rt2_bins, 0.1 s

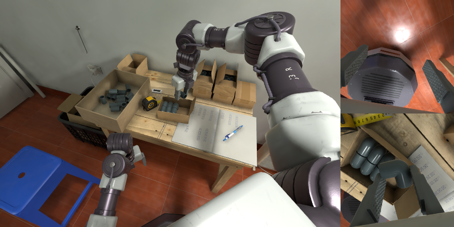R 602 -334 691, 11 1 -99, 22 -97 1, 44. L 445 -5 517, 0 0 -100, 0 -100 0, 104. Camera 124 -36 1225, 58 -29 -76, -45 -90 0

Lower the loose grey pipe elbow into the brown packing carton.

0 124 129 128 129 129 142 164 128 128 128 128 128 128 0
